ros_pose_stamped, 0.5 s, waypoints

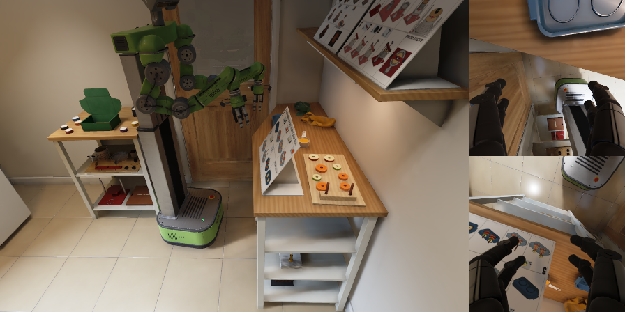R 461 -101 1062, 20 -5 -98, -44 89 -14, 82, tips 18 -53 147, 18 46 147, -18 46 147, -18 -46 147. L 501 354 974, 0 0 -100, 0 -100 0, 126, tips 18 74 147, 18 -74 147, -18 -74 147, -18 74 147. Base. Camera 693 -1331 1662, -19 81 -55, 98 19 -5
right_pose: {position: {x: 0.4613, y: -0.1010, z: 1.0619}, orientation: {x: -0.232, y: 0.967, z: -0.050, w: 0.089}}
right_gripper: {position: 0.0823}
right_thumb: {thumb_x: 0.0184, thumb_y: -0.0526, thumb_z: 0.1470}
right_index: {index_x: 0.0184, index_y: 0.0457, index_z: 0.1470}
right_middle: {middle_x: -0.0184, middle_y: 0.0457, middle_z: 0.1470}
right_ring: {ring_x: -0.0184, ring_y: -0.0457, ring_z: 0.1470}
left_pose: {position: {x: 0.5014, y: 0.3544, z: 0.9739}, orientation: {x: -1.000, y: 0.000, z: 0.000, w: 0.001}}
left_gripper: {position: 0.1261}
left_thumb: {thumb_x: 0.0184, thumb_y: 0.0740, thumb_z: 0.1466}
left_index: {index_x: 0.0184, index_y: -0.0741, index_z: 0.1465}
left_middle: {middle_x: -0.0184, middle_y: -0.0741, middle_z: 0.1465}
left_ring: {ring_x: -0.0184, ring_y: 0.0741, ring_z: 0.1465}
base: {forward: 0.0000, left: 0.0000, turn_left: 0.000}

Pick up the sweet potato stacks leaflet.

right_pose: {position: {x: 0.5220, y: -0.1075, z: 1.0989}, orientation: {x: -0.383, y: 0.909, z: -0.135, w: 0.093}}
right_gripper: {position: 0.0469}
right_thumb: {thumb_x: 0.0184, thumb_y: -0.0354, thumb_z: 0.1470}
right_index: {index_x: 0.0184, index_y: 0.0251, index_z: 0.1470}
right_middle: {middle_x: -0.0184, middle_y: 0.0251, middle_z: 0.1470}
right_ring: {ring_x: -0.0184, ring_y: -0.0251, ring_z: 0.1471}
left_pose: {position: {x: 0.5017, y: 0.3550, z: 0.9736}, orientation: {x: -1.000, y: 0.000, z: 0.000, w: 0.001}}
base: {forward: 0.0002, left: 0.0005, turn_left: 0.000}
